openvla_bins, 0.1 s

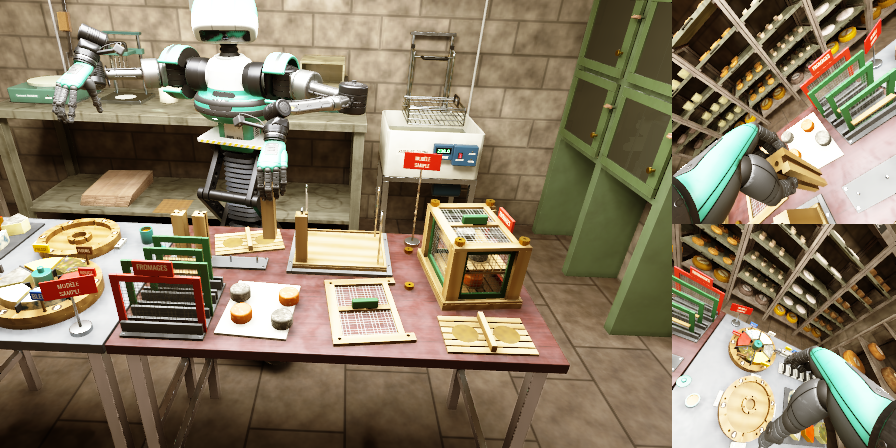R -719 -316 1299, -3 88 47, -28 44 -85, 96, tips 15 -12 123, 21 106 124, 4 106 125, -13 107 122, -28 104 102. L -184 -83 1218, -3 88 47, 5 -47 88, 27, tips 15 -25 124, 21 -67 125, 4 -67 125, -12 -62 122, -28 -64 110. Base. Camera 766, 3 -88 -47

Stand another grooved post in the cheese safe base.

128 128 128 128 128 128 255 128 128 128 128 128 128 128 128 128 128 128 128 128 128 128 146 125 123 128 128 128 32 128 128 128 128 128 128 128 128 128 128 128 128 128 128 128 128 128 128
